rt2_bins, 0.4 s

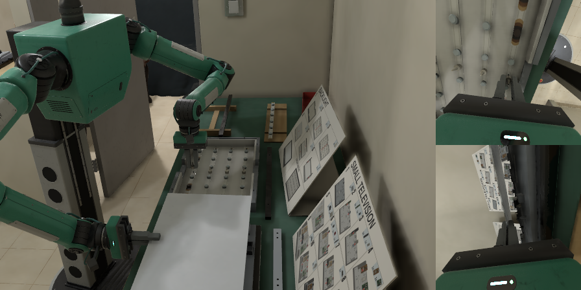R 494 -398 73, 97 25 -1, -1 1 -100, 2. L 407 44 40, 0 -1 -100, -97 -25 0, 13. Base. Camera 1009 -1196 814, -33 83 -46, 94 35 -5

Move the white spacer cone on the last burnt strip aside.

0 128 128 128 128 128 128 255 137 117 128 128 128 128 255 128 128 128
